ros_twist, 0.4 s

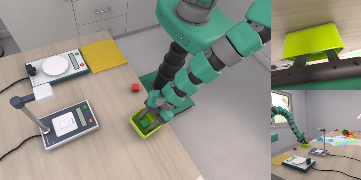R 478 345 21, 64 9 -76, -14 99 0, 46. Camera 691 509 685, -33 -41 -85, -87 48 11

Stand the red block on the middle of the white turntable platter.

twist: {linear: {x: -0.013, y: -0.019, z: 0.101}, angular: {x: 0.00, y: -0.02, z: -0.11}}
gripper: {position: 0.046}
